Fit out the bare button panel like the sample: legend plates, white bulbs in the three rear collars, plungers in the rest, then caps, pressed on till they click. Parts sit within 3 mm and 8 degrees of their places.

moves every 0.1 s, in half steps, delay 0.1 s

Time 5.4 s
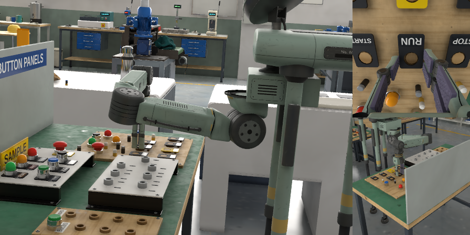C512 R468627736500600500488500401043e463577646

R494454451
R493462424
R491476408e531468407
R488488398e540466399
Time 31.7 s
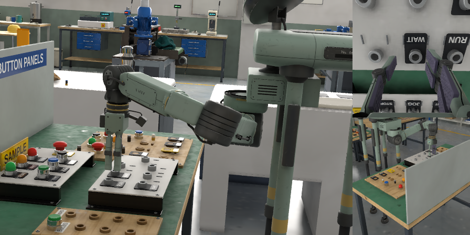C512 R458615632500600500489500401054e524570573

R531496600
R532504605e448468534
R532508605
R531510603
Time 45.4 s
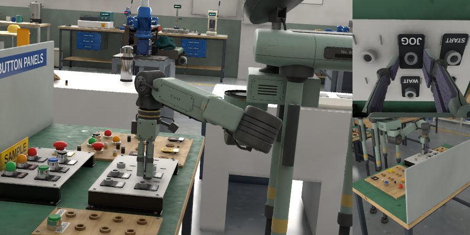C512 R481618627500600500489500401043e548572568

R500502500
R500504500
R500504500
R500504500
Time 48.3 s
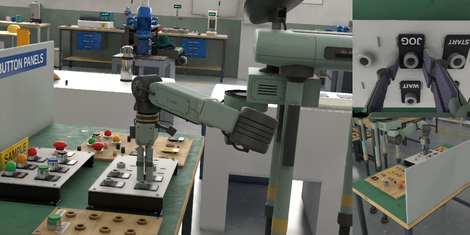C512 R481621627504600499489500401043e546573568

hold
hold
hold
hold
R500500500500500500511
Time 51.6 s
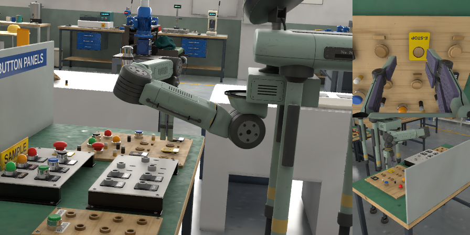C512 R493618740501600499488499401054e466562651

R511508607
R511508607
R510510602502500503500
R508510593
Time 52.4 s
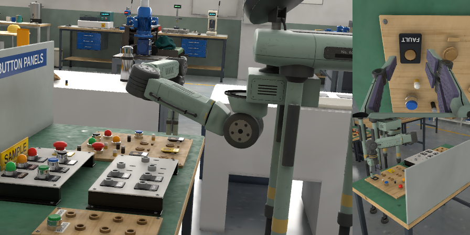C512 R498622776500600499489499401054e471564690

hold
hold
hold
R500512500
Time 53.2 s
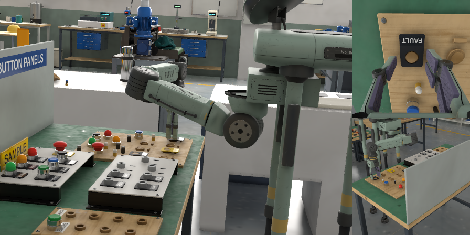C512 R498627776500600500489500401054e471566690

hold
R500500500
hold
R500500500500500500460
R500500500500500500460
R500500500500500500460
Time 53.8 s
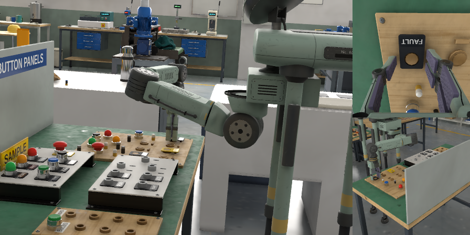C512 R498628776500600500489500401052e470567690

R500500500500500500460
R500500500500500500460
R500500500500500500490
R500500500500500500490
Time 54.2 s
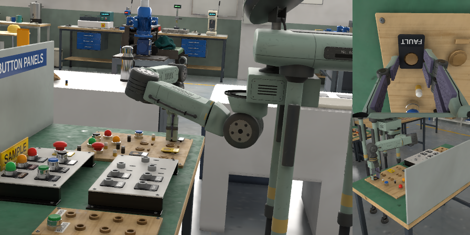C512 R498628776500600500489500401043e470567690

R500500500500500500490
R500498500
R500488500
R498476497
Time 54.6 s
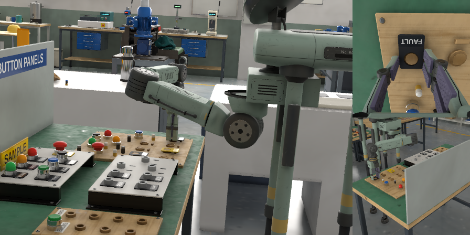C512 R498628776500600500489500401043e470567690

R490468472
R484464444
R475470420
R470480404
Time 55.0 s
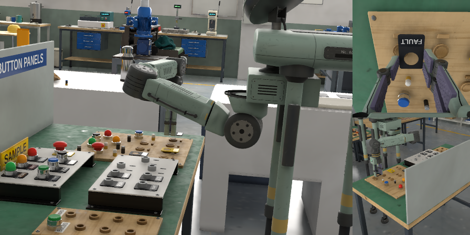C512 R495621768500600501489501401043e469564684

R469490397
R468494395
R469494397
R469496397
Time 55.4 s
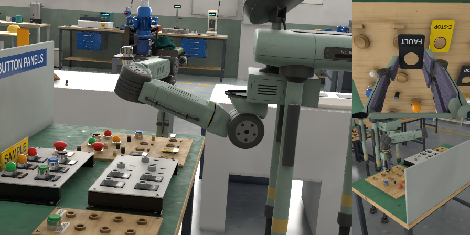C512 R488618746500600501489501401043e466562661

R469496397
R469494397
R468494395
R468496395
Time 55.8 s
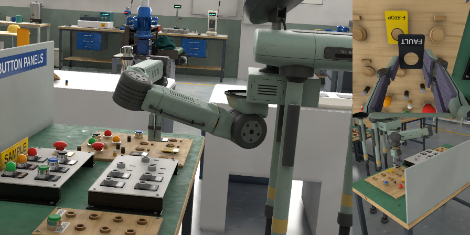C512 R483617726500600501489501401043e467564637

R468496395
R469494397
R469494397
R468494395e557514408
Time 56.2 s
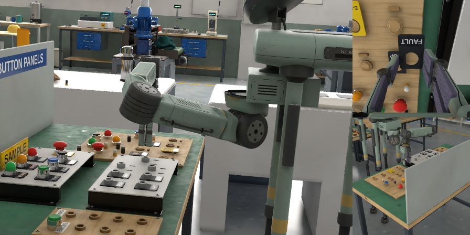C512 R475616701500600501489501401043e475568614

R468496398e571488413
R466494396e578486418
R470494398e572502430
R469494397e580490437
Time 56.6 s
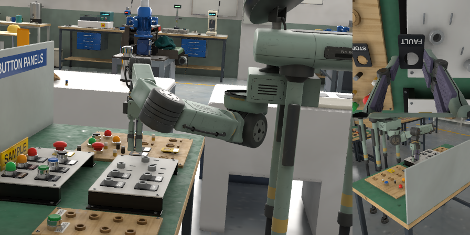C512 R469615681500600501488501401043e490569594

R468496398e578492443
R469496400e570504452
R473502412e564492465
R479506432e551482477
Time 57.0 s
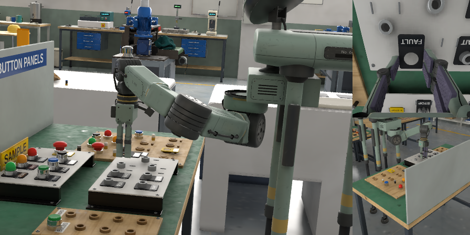C512 R462614659500600501489501401043e506569581

R487510462
R496512488
R500508500
hold
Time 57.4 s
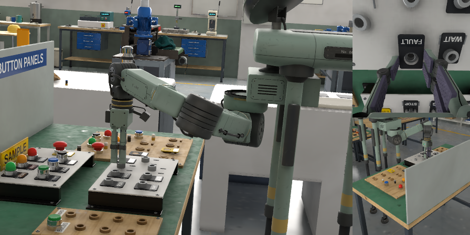C512 R459616649500600500489500401043e513568578

hold
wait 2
R500502500
R500504500
R500506500
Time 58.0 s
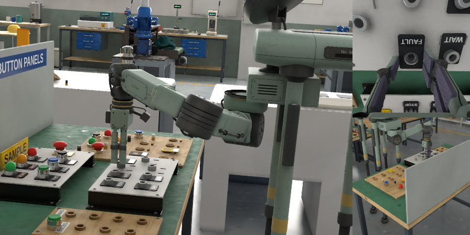C512 R459616649500600500489500401043e513568578

R500508500
R500510500
R498510501
R497510500
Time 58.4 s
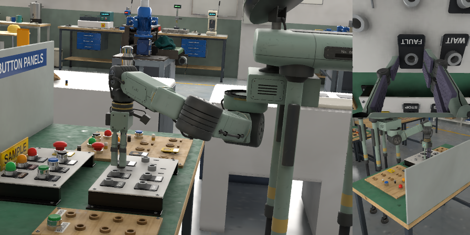C512 R459618649500600500489500401043e513569578

R499510498
R500510500
R500510500
hold
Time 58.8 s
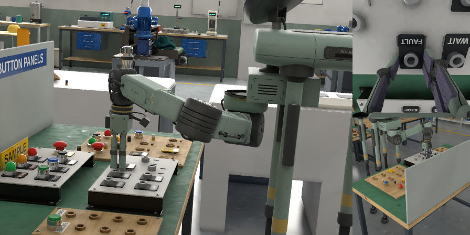C512 R459620649500600500489500401043e513570578

hold
R500500500
hold
R500500500500500500511
hold
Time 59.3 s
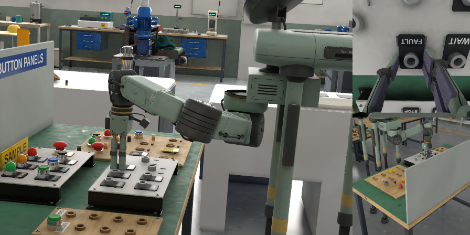C512 R459621649500600500489500401043e513570578

hold
hold
R500498500
R500486500
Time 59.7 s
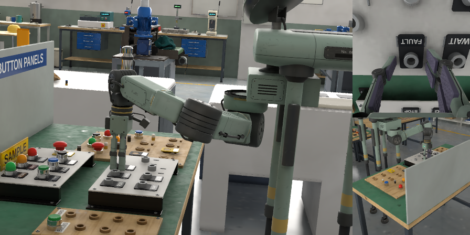C512 R459621649500600500489500401054e513570578

R501472504
R503464526
R504464550
R507476576
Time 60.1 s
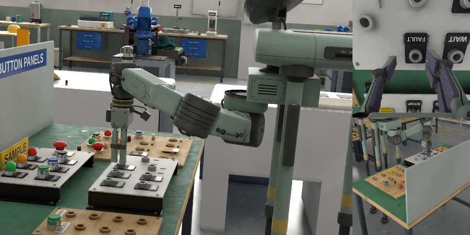C512 R460615653500600500489500401054e512568579

R509492595
R510506602e433470561
R510512599
R510514599
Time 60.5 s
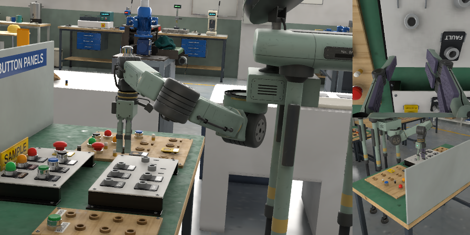C512 R461613671500600499489500401054e499561589

R510514602
R510514602e430506576
R510514599e430524579
R510518597e439518581
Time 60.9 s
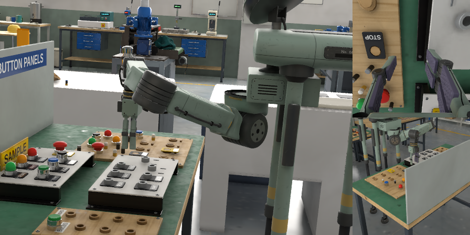C512 R463616693500600499489499401054e484559605

R508520591
R505520567
R503520546
R502514519
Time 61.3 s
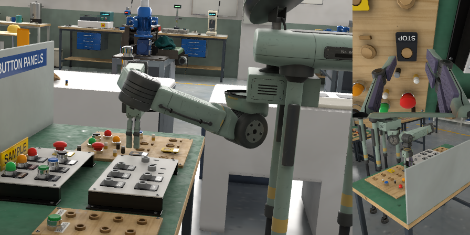C512 R465621713500600499489499401054e473561622

R501504504
hold
hold
R500514500
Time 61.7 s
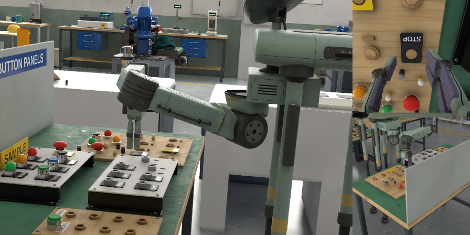C512 R465622714500600500489500401054e472562624

R498526501
R500530500
R500524500
R500514500
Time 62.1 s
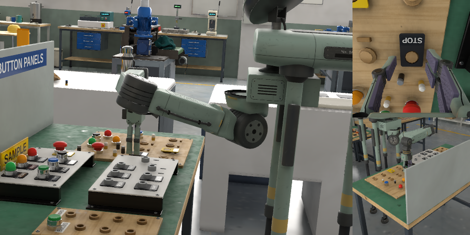C512 R465626714500600500489500401054e471564624

R500506500
hold
hold
R500498500500500500460
R500498500500500500460
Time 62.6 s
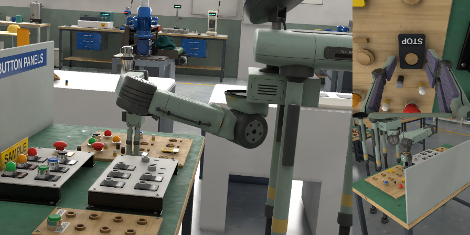C512 R465628714500600500489500401054e471565624

R500500500500500500460
R500500500500500500460
R500500500500500500490
R500500500500500500490
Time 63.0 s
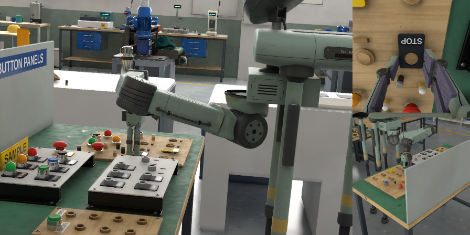C512 R465628714500600500489500401043e471565624

R500498500500500500490
R500482500
R502464496
R507454477
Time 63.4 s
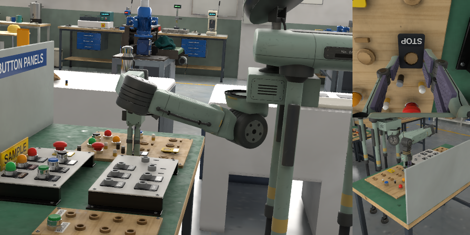C512 R465627714500600500489500401043e471564624

R511452453
R517462428
R523476410
R525486403
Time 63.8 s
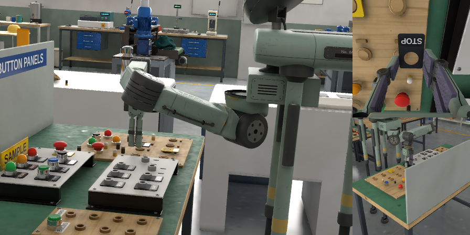C512 R468617705500600500489500401043e477561615

R526492398
R526496398
R526496400
R524496399e586522422
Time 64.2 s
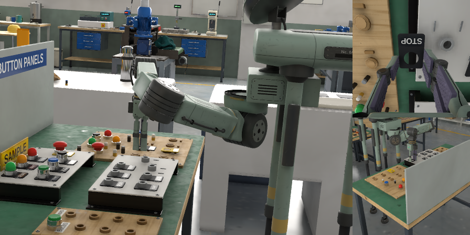C512 R473615686499600501489501401043e491564595

R526496398
R527498399e607510435
R525500403e615498445
R521502414e600506459
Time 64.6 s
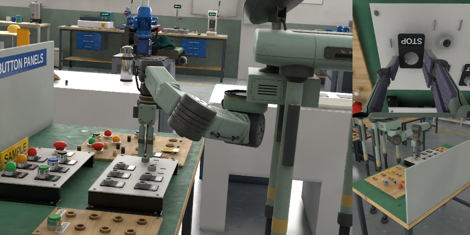C512 R479614661500600501489501401043e512569578

R516506431e583506473
R509512463e551494487
R503512488e523482500
R500508500e507484502
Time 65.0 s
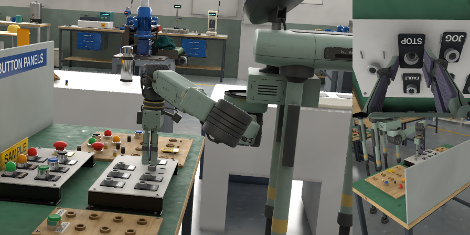C512 R483615647500600501489501401043e531569571

hold
hold
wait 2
R499502498
R499506498
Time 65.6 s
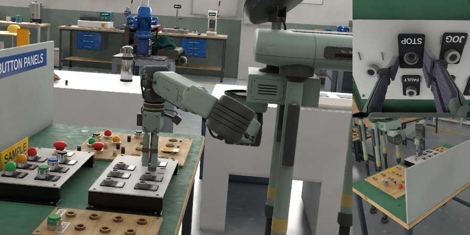C512 R483616647500600500489500401043e532567572

R500508500
R500510500
R500510500
R500510500
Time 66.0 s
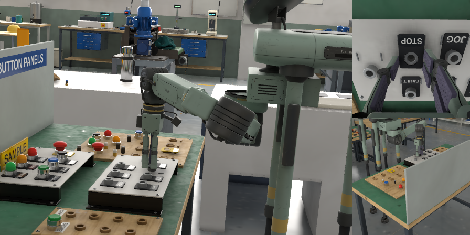C512 R483617647500600500489500401043e532568572

R500508500
R500508500
R500510500
R500508500
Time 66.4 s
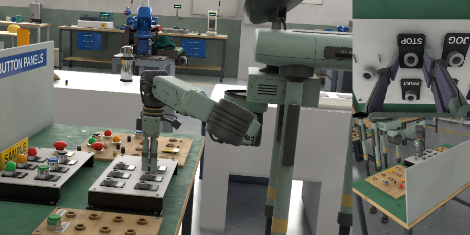C512 R483620647500600500489500401043e531569571

hold
hold
R500500500500500500511
hold
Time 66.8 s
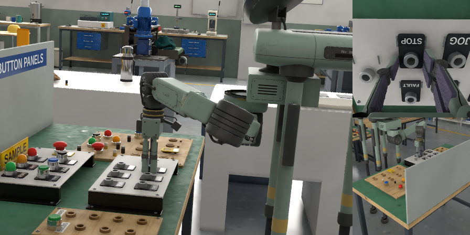C512 R483621647500600500489500401043e531570571

hold
hold
R500498500
R500486500
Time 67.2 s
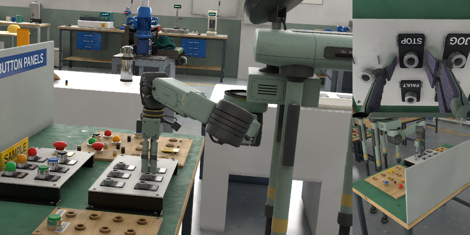C512 R483621647500600500489500401054e531570571

R501470504
R503462526
R506462549
R507476573
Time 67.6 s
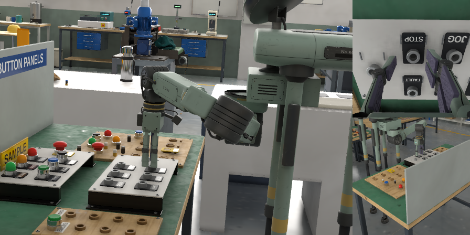C512 R483616648500600500489500401054e529566573

R511494591e426450546
R513506600e407470553
R513510600e396490559
R510512599e391504569
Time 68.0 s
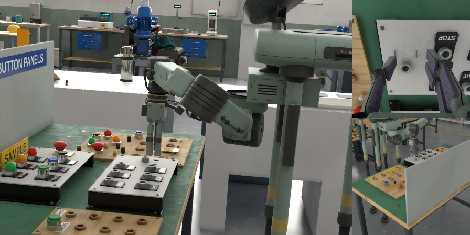C512 R485613667500600499489499401054e513557582

R511512601e394506579
R513512600e399512585
R511512601e405512596
R510514599e422504598
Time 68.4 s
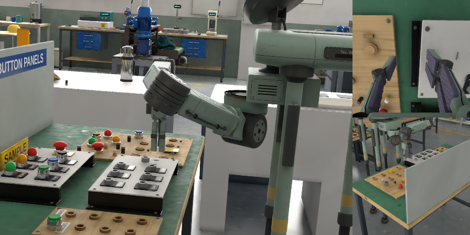C512 R488615689500600499489499401054e490558599

R511514601e425518605
R513512600e437516607
R512514598
R510514597
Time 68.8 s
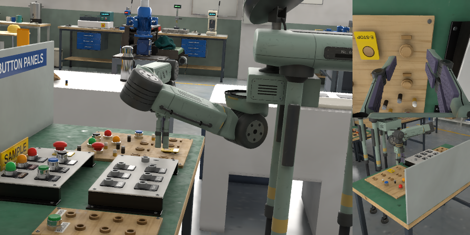C512 R490618711500600499489499401054e473560623

R508514588
R506514569
R505514547
R503508523
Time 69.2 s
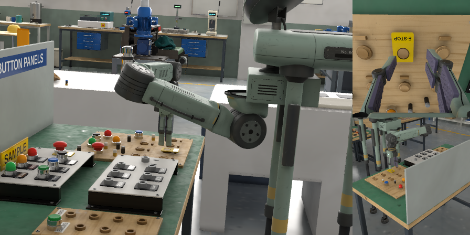C512 R492621730500600499489499401054e468559643

hold
hold
hold
R497512500
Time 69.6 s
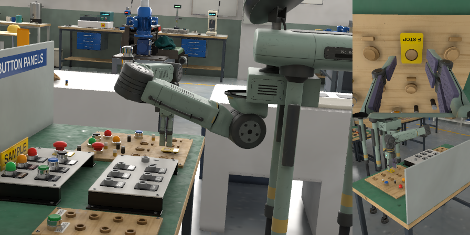C512 R493622733500600500489500401054e467559646

R499522498
R500526500
R500524500
R500514500
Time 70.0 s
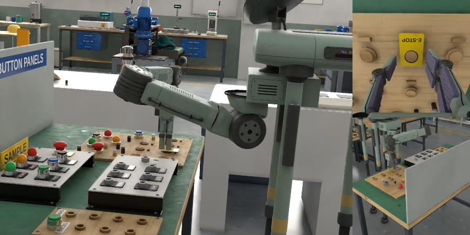C512 R493626733500600500489500401054e467561646

hold
hold
hold
R500500500500500500460
R500500500500500500460
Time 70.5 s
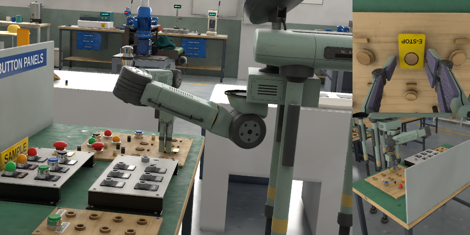C512 R493628733500600500489500401054e466562647

R500500500500500500460
R500500500500500500460
R500500500500500500490
R500500500500500500490
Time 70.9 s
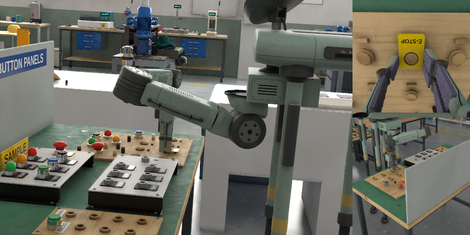C512 R493628733500600500489500401043e466562647

R500500500500500500490
hold
R500494500
R500482500
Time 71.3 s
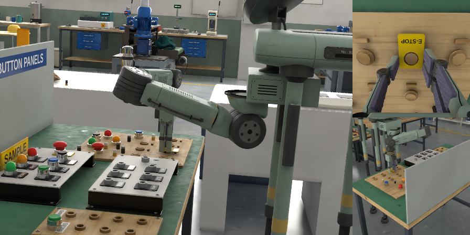C512 R493628733500600500489500401043e466562647

R497470487
R490464465
R486466440
R479472419
